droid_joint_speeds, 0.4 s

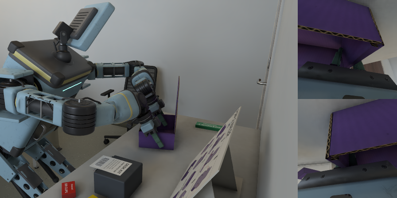R joints 122 24 -96 100 -124 75 -103, 608 -60 26, 53 5 -85, -9 100 0, 9. L joints 125 35 -97 109 56 -82 83, 594 157 40, 54 11 -84, -10 99 7, 30. Torso joints 310. Base. Camera 733 -1003 510, -18 94 -29, 98 20 4

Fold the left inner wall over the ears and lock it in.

[0.00, 0.00, 0.00, 0.00, 0.00, 0.00, 0.00, 0.92, -0.04, 0.13, 0.05, 0.08, -0.02, 0.12, 0.01, 0.85, 0.000, 0.000, 0.000, 0.000]
